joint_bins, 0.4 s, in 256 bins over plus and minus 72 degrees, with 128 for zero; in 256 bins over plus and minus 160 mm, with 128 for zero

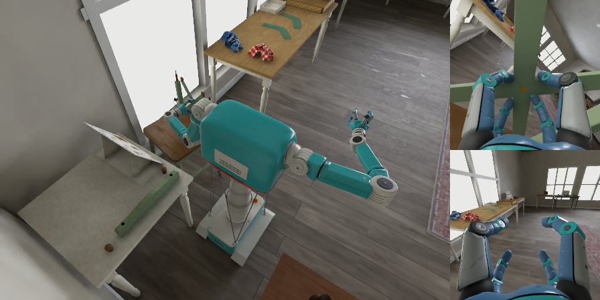R joints -8 96 1 127 153 23 74, 501 -398 379, 97 26 0, 18 -68 -71, 73, tips 0 -43 123, 43 0 123, 0 43 123, -43 0 123. L joints -1 14 73 77 -83 86 -91, 303 618 72, 98 -22 -1, 1 0 100, 57, tips 0 35 122, 30 0 122, 0 -35 122, -20 0 124. Torso joints 405. Base. Camera -706 -376 1302, 51 36 -78, 58 -81 1

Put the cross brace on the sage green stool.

128 128 128 128 128 128 128 147 128 128 128 128 128 128 128 128 128 128 128 128 128 129 128 122 128 128 122 85 128 128 129 128 128 128 128 128 128 128 128 128 128 128 128 128
